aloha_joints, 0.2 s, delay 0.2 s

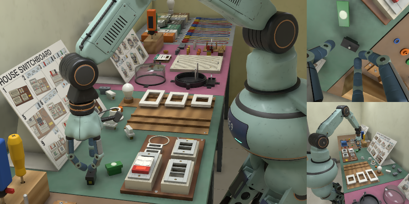R joints -17 44 85 -3 44 -55, 538 166 64, 1 0 -100, 27 96 0, 37, tips 0 -60 146, 9 5 147, -8 5 146. Torso joints 285. Base. Camera 548 1079 611, -18 -90 -39, -98 21 -3
[-0.290, 0.764, 1.480, -0.058, 0.768, -0.964, 0.26, 0.000, -0.060, 0.146, 0.009, 0.005, 0.147, -0.008, 0.005, 0.146, 0.285, 0.000, 0.000, 0.000]

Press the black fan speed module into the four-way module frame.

[-0.295, 0.804, 1.471, -0.060, 0.738, -0.965, 0.26, 0.000, -0.060, 0.146, 0.009, 0.005, 0.147, -0.008, 0.005, 0.146, 0.285, 0.000, 0.000, 0.000]
